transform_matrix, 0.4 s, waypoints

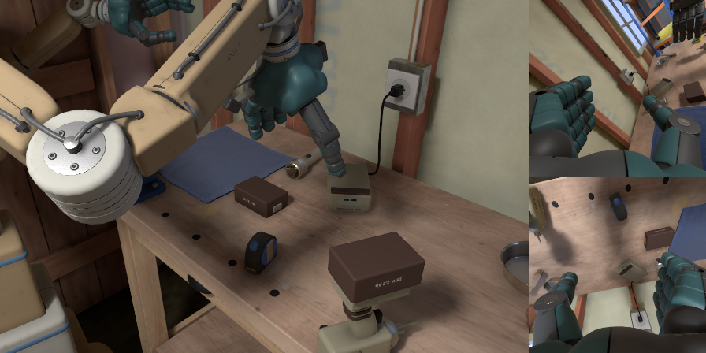R 546 -446 272, 35 11 -93, 1 99 12, 152, tips 0 -90 180, 43 87 184, 14 87 184, -14 87 184, -43 87 184. L 591 142 383, 63 -77 0, -59 -48 -65, 93, tips 0 61 181, 43 -57 184, 14 -57 184, -14 -57 184, -43 -57 184. Camera 73 -1015 621, 49 71 -50, 82 -57 -1
right matrix: -0.938 0.006 0.348 0.546 0.048 0.993 0.110 -0.446 -0.344 0.120 -0.931 0.272; gripper: 0.152; thumb: 0.000 -0.090 0.180; index: 0.043 0.087 0.184; middle: 0.014 0.087 0.184; ring: -0.014 0.087 0.184; little: -0.043 0.087 0.184
left matrix: -0.502 -0.589 0.633 0.591 -0.415 -0.479 -0.774 0.142 0.759 -0.651 -0.004 0.383; gripper: 0.093; thumb: 0.000 0.061 0.181; index: 0.043 -0.057 0.184; middle: 0.014 -0.057 0.184; ring: -0.014 -0.057 0.184; little: -0.043 -0.057 0.184

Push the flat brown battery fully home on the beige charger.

right matrix: -0.868 -0.125 0.480 0.582 -0.066 0.988 0.139 -0.301 -0.492 0.089 -0.866 0.262; thumb: 0.000 -0.091 0.180; index: 0.043 0.087 0.183; middle: 0.014 0.087 0.183; ring: -0.014 0.087 0.183; little: -0.043 0.087 0.183
left matrix: -0.501 -0.590 0.633 0.591 -0.413 -0.480 -0.774 0.143 0.760 -0.650 -0.003 0.383; index: 0.043 -0.058 0.184; middle: 0.014 -0.058 0.184; ring: -0.014 -0.058 0.184; little: -0.043 -0.058 0.184
